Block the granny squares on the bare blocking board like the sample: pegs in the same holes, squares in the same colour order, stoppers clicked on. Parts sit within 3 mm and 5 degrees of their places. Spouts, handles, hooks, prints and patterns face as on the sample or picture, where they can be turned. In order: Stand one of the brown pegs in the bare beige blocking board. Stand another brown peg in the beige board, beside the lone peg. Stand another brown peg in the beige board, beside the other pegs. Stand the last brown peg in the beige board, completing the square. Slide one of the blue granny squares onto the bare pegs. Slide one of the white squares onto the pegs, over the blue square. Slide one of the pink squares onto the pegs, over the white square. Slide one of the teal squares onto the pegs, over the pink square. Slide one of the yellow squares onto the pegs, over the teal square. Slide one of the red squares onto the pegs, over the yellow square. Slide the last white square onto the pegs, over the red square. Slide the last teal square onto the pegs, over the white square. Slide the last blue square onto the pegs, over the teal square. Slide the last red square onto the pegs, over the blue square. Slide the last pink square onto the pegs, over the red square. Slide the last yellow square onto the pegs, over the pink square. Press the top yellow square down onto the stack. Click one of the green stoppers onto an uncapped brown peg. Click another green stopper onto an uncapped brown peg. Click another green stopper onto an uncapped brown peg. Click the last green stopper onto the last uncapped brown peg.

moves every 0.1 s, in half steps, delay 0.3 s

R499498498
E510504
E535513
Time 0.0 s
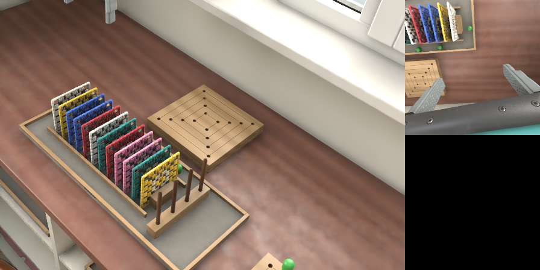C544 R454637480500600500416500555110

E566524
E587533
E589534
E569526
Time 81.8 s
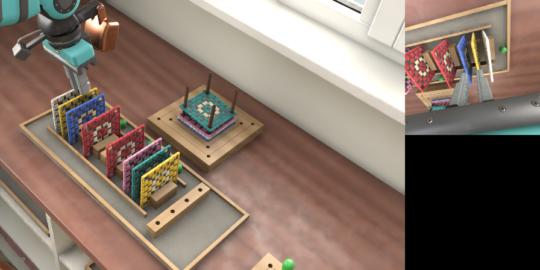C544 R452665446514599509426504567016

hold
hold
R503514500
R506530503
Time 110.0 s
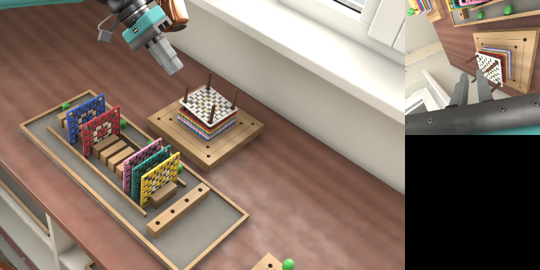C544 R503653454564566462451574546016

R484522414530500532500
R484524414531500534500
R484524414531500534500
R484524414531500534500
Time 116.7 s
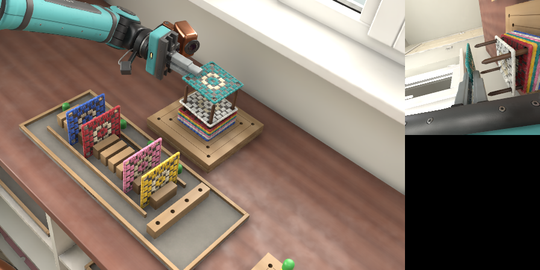C544 R517659461583508445494600506005

R500518497
R500526497
R499530498
R496534498503500500500
R496540498
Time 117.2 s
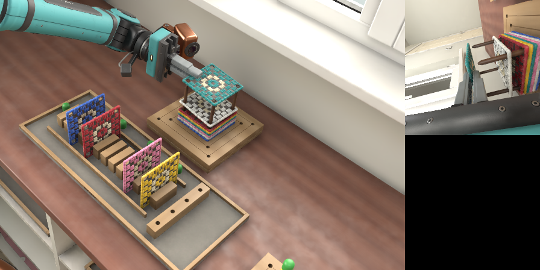C544 R517662461583508445494600506005

R497550500504500504500
R496554501504500504500
R496550501
R496538498503500503511
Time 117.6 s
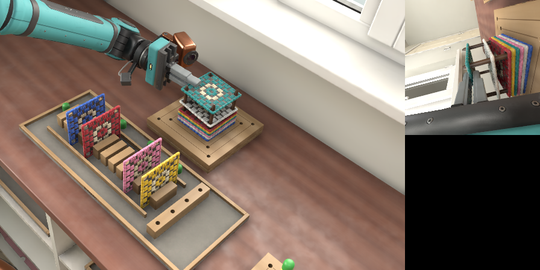C544 R517668461583509445494600506005

R496522498
hold
hold
hold
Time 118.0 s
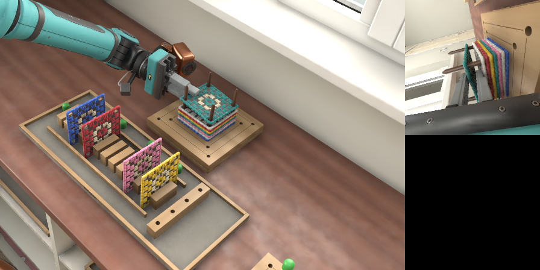C544 R516676462583510445493599507014

hold
R499500499
R496492501
R487490509
R475486520
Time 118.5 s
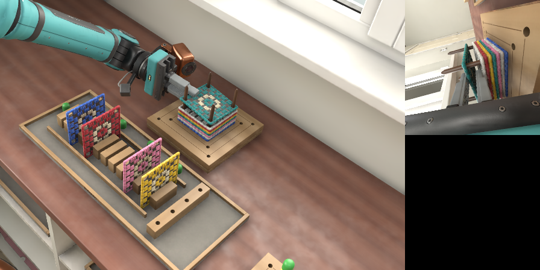C544 R516676462583510445493600507014

R467478526
R465470527503502500500
R473464521507502505500
R483460514511500512500
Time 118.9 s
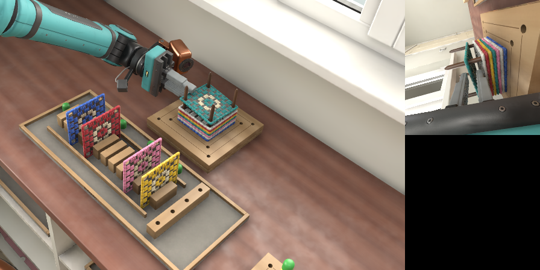C544 R514674464583511445492599507016

R491452506518500519500
R491446503524500524500
R484442498527500529500
R473446492529498533500
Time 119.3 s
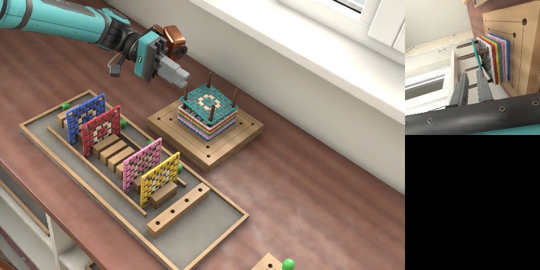C544 R509668468582517445487598512016

R458452485532498533500
R446458479531500534500
R433464475531500534500
R429468473531500534500
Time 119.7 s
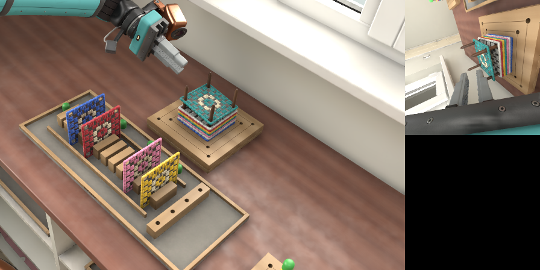C544 R506659467577540450470591528016

R428476469531500534500
R429484467531500534500
R432498465531500534500
R434506463531500534500
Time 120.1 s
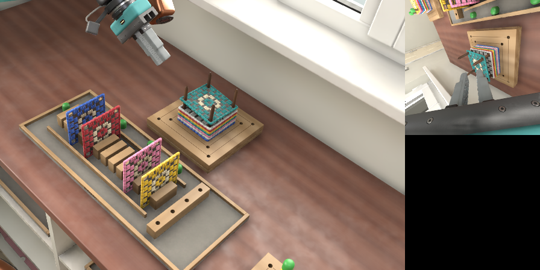C544 R495653463566564460452576544016

R437516458531500534500
R437522458531500534500
R438526456531500534500
R438526459531500534500
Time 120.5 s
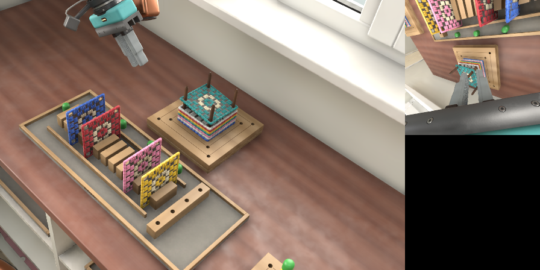C544 R483653457551582475439555556016

R437526457531500534500
R433526459531500534500
R427532458528500531500
R421538461523500525500
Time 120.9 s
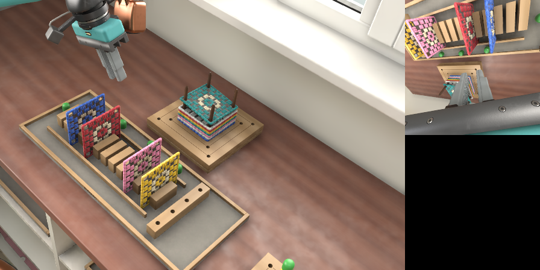C544 R472658449532594492429530564016

R431538468517500519500
R446530476512500513500
R468516486
hold
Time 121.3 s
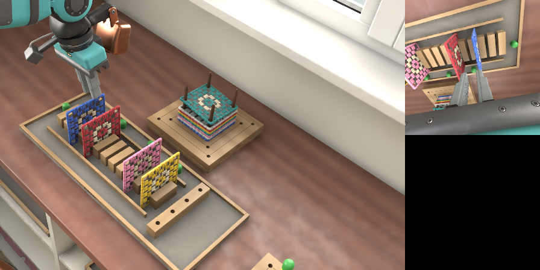C544 R459664442515599508426506567016

hold
hold
R503514500
R504530502
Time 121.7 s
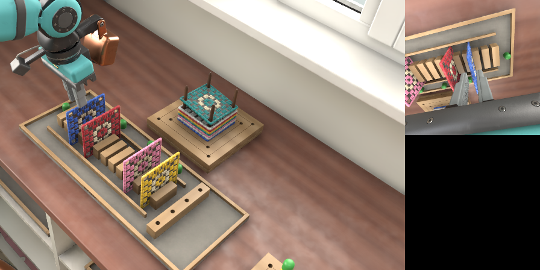C544 R453667440511599511426500567016

R504540504500502500500
R504538504
R501524501
hold
R499500499
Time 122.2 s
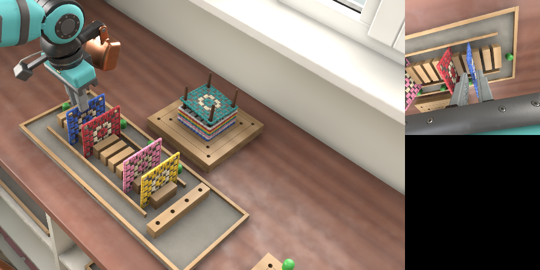C544 R454672441511599511426500568016

hold
R500498500500500500484
hold
hold
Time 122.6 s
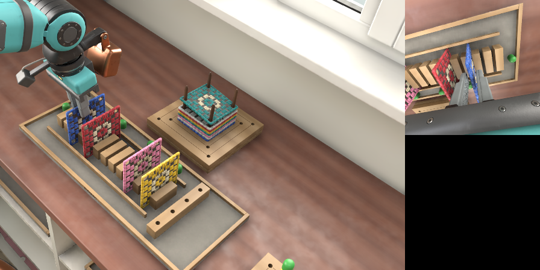C544 R454675441511599511427500568016

hold
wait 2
R499482499
R499462499
R499436499
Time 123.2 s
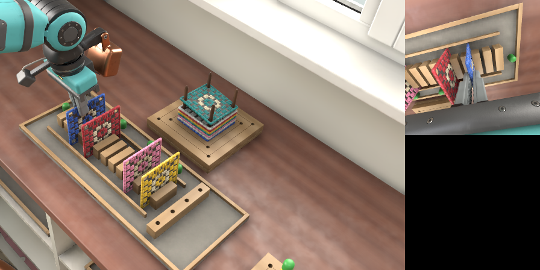C544 R455675441511599511427500568005

R503420500499500499500
R518410505495500494500
R538408511488500487500
R557408518482500481500
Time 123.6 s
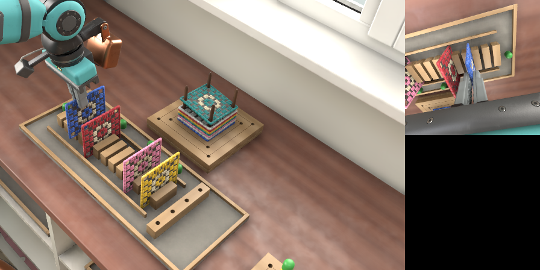C544 R455668441511599511427500568005

R570412522478500477500
R576424523474500472500
R574444521471500469500
R569472518470500468500
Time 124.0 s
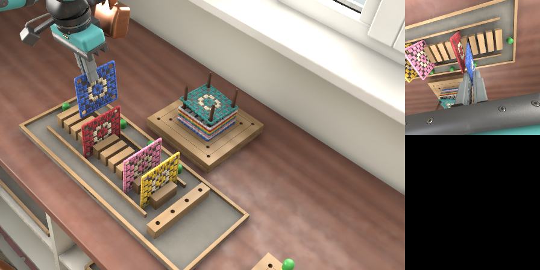C544 R462652443519598504427511567005

R563492518470498465500
R560506515470498465500
R557510515470500465500
R557512515469500466500
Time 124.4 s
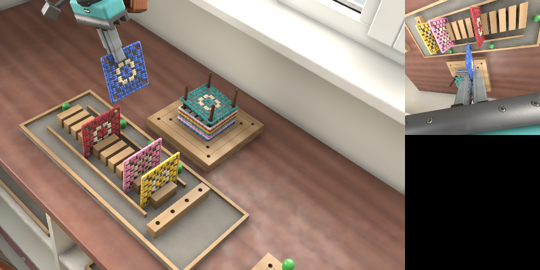C544 R475643447536592487431536563005

R557510515469500466500
R556510516469500466500
R556510517469500466500
R556510516470500465500
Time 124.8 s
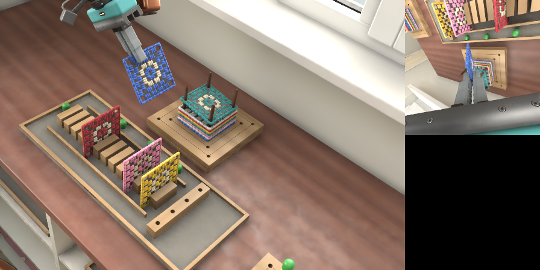C544 R486645450554579471441560554005

R554514518470498465500
R555516518470498468500
R556522519470500468500
R556528519469500466500
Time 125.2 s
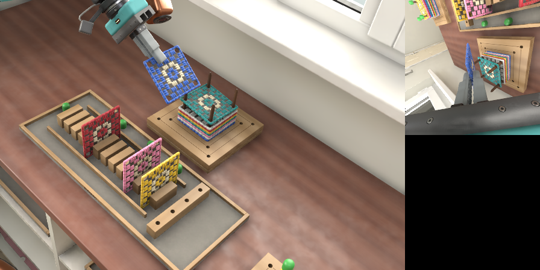C544 R496647454569559458456580541005

R557534521469500466500
R554538521470500468500
R550536519473500470500
R540530515477498475500
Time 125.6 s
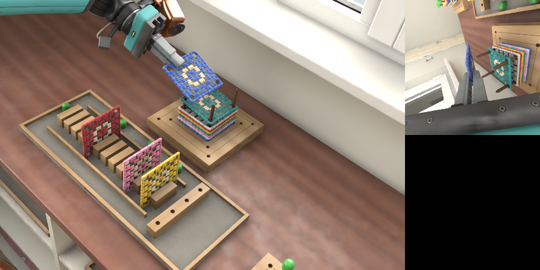C544 R507652457579535449474593524005

R528520510484498482500
R515510505491500490500
hold
hold
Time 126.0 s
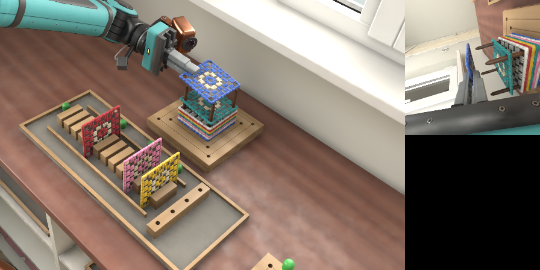C544 R515659461583513445490599508005

hold
R497510500
R497522500
R497532500
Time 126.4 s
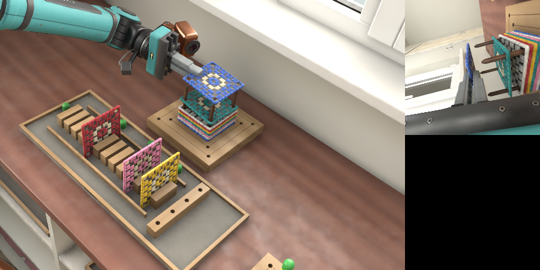C544 R517660461583508445494600506005

R497536500
R496546498503500500500
R494558500504500504500
R496554498
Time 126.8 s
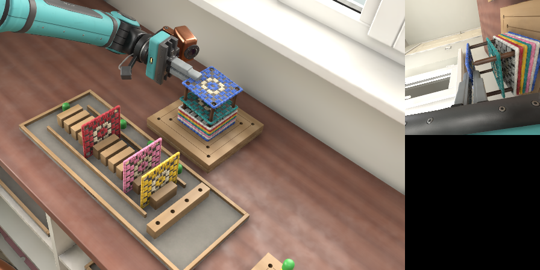C544 R517664462583508445494600506005

R496544498504502504511
R496528498
hold
hold
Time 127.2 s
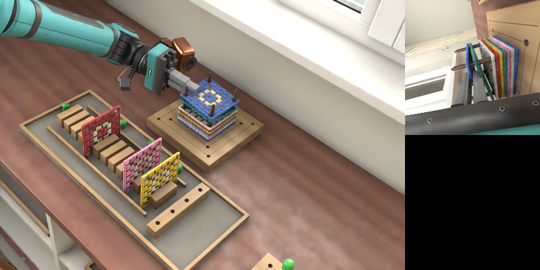C544 R516672462583510445493600506008

hold
hold
R497498500
R496492501
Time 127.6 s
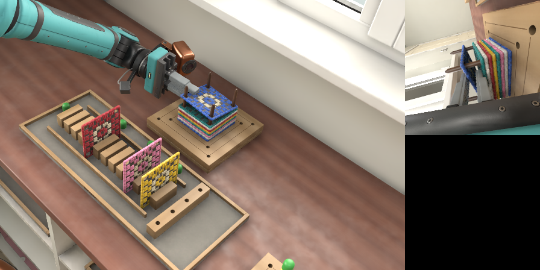C544 R516674462583510445493600507015

R485488511
R475486519
R467476526
R465470526503500500500
R473466521507500505500
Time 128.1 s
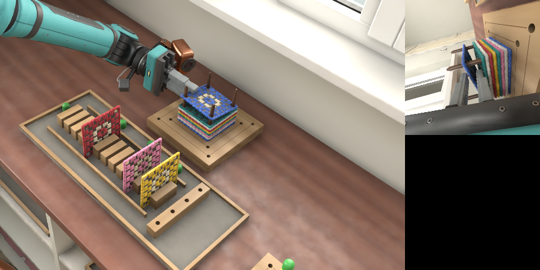C544 R515673463583511445492599507016

R483464514510500510500
R491460506515500518500
R493454501522498526500
R487448495529498528500
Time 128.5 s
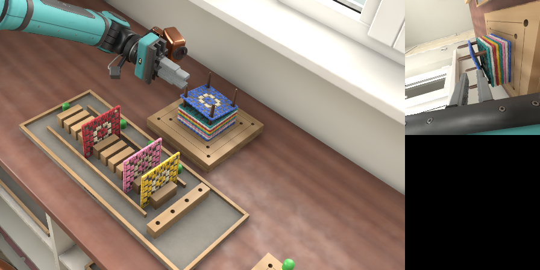C544 R509669467582514445490599510016

R478450490531500531500
R464454482531500534500
R453460473531500534500
R445464464531500534500
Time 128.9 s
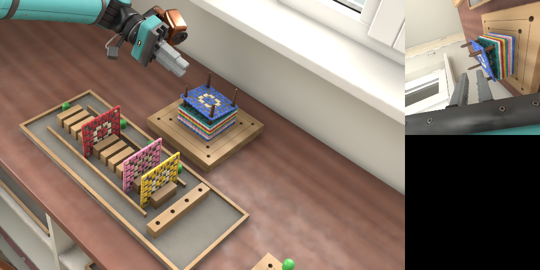C544 R508661468579533449475594523016

R439468461531500534500
R439476458531500534500
R441484457531500534500
R445496453531500534500
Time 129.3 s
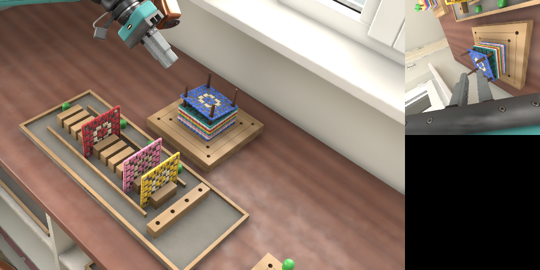C544 R500654463569558457457581540016

R447506451533500535500
R448516450533500535500
R450522448531500534500
R453526449531500534500
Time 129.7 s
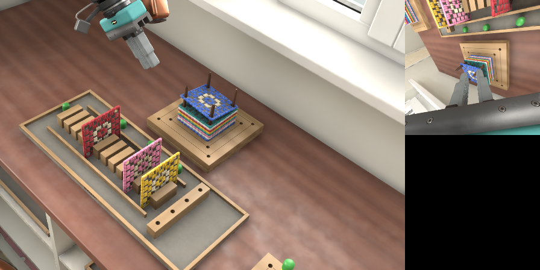C544 R489652455555578471442561554016

R451526447531500534500
R450526448531500534500
R446526447530500532500
R440532447527500529500
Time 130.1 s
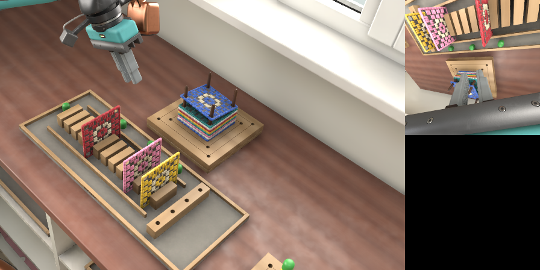C544 R481657446537592487431536563016

R434538446523500525500
R440536455518500519500
R450528467512500513500
R471516483
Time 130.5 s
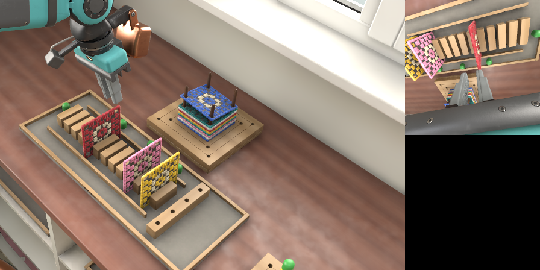C544 R471662437518598505427511567016

R488506492
hold
hold
hold
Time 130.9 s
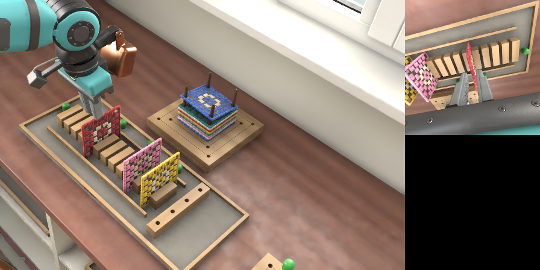C544 R463667431511599512426500568016

R501514499
R504532502
R506542503
R504538504
R501524501
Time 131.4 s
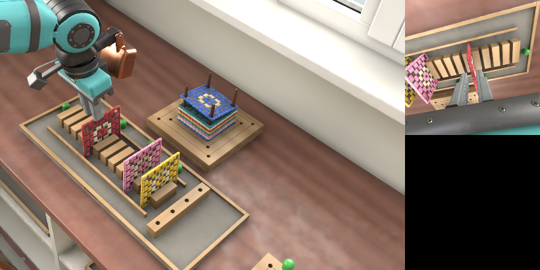C544 R463669431511599511426500568016

R500510500
R499500499501500501500
hold
R499498499500500500484
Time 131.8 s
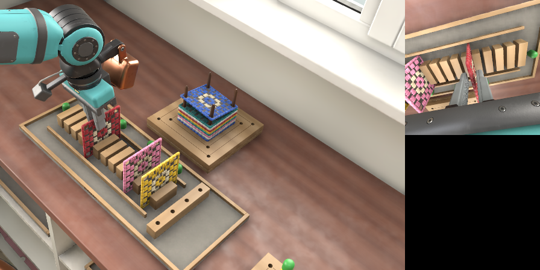C544 R464675432511599511426500568016

hold
hold
hold
hold
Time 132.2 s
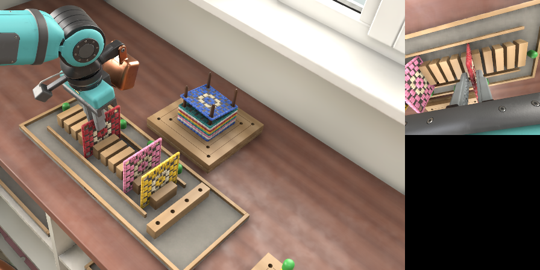C544 R464675432510599512426500568006

hold
R500482500
R500462500
R499436499
R500424500499500499500
R507424502495500494500
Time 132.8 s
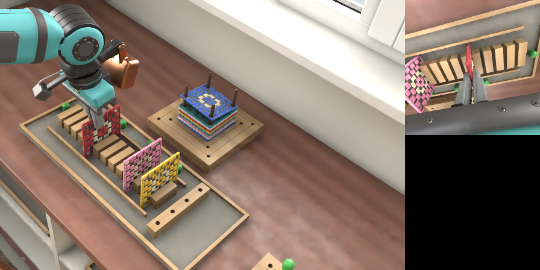C544 R464674432511599511426500568005

R517434506489500488500
R529440511482500481500
R536438516477500475500
R543436520473500471500
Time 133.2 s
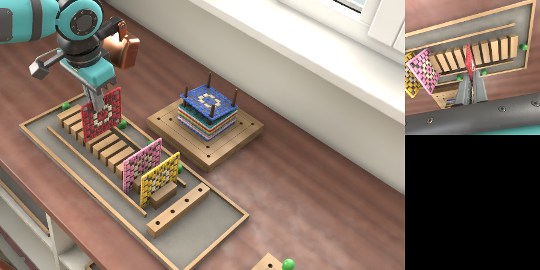C544 R465661432513599510426503567005

R546436520470500468500
R550442522469500466500
R553450525469500466500
R557462529470500465500
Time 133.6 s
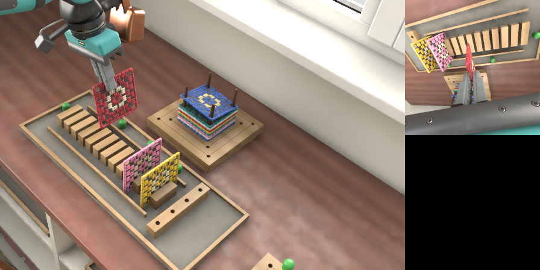C544 R472651436527596496428523566005

R561474534472500466500
R565486535470500468500
R568496538469500466500
R569502540469500466500
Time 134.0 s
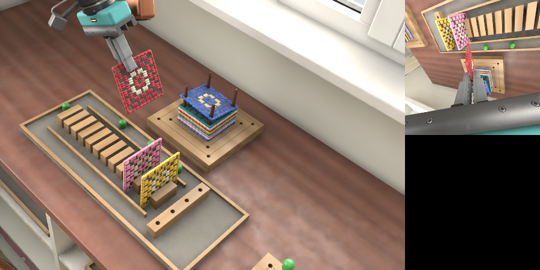C544 R482642441547586478436550559005

R568504541470498465500
R565508538472498466500
R562516535470500468500
R555526533469500466500
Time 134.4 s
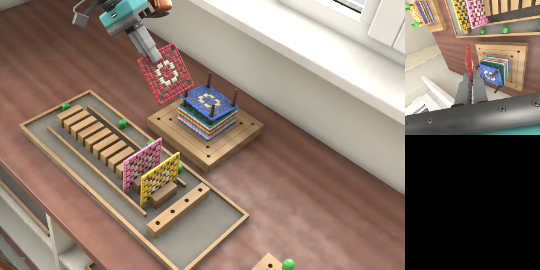C544 R494642448562569463448571547005

R553536530469500466500
R547544528469500466500
R541548524470500468500
R537550526470498468500
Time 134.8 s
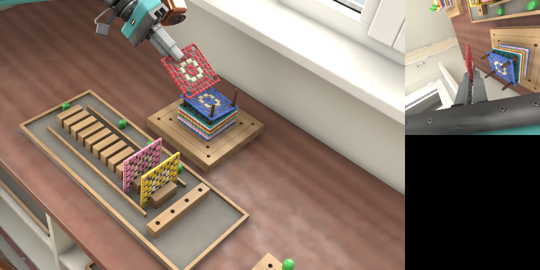C544 R505646454574547453465588532005

R533548521473498471500
R527538518478500476500
R519526512484500482500
R508514506
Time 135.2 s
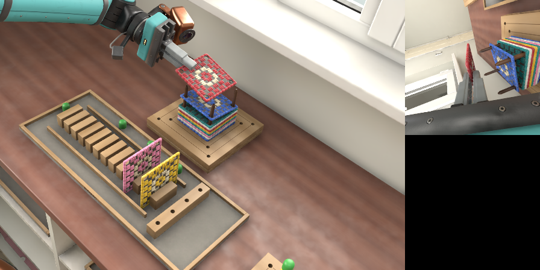C544 R513655459582522447483597515005

hold
hold
hold
hold
